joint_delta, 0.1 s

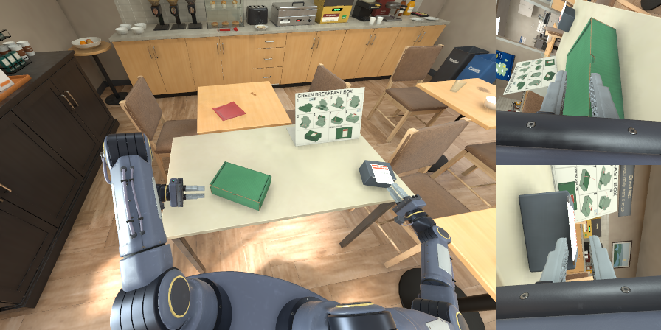R joints 76 102 101 46 -24 49 -14, 619 -558 84, 95 32 0, 0 -1 100, 24. L joints 19 58 -36 94 74 99 -57, 444 262 129, 29 -94 -18, -35 7 -93, 26. Torso joints 569. Base. Camera 51 11 781, 65 10 -75, 15 -99 0

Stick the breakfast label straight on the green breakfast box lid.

R463505504456506503482500 B500500500
